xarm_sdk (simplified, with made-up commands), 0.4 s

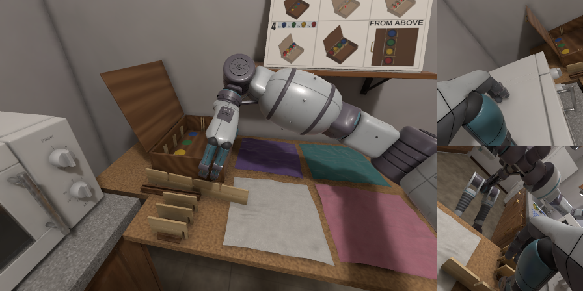R 607 -80 1038, 1 25 -97, -89 44 10, 36, tips 22 27 153, 30 82 155, 6 84 155. L 495 428 1213, 0 0 -100, -100 0 0, 119, tips 21 14 152, 30 -130 154, 6 -130 154. Base. Head -12 31. Camera 247 -18 1329, 84 -17 -52, -20 -98 0
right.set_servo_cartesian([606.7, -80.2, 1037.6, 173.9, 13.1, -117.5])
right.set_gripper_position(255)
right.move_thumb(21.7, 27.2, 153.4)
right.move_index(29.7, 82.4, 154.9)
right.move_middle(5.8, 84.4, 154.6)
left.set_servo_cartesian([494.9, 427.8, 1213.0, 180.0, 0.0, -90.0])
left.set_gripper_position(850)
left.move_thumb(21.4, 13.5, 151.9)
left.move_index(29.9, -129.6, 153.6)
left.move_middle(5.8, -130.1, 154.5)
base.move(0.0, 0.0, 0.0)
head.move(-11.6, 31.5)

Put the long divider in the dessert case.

right.set_servo_cartesian([618.5, -67.3, 1035.0, 175.3, 18.9, -118.3])
right.set_gripper_position(118)
right.move_thumb(21.8, 37.7, 152.3)
right.move_index(29.7, 75.2, 153.4)
right.move_middle(5.8, 77.9, 153.9)
head.move(-11.5, 31.5)
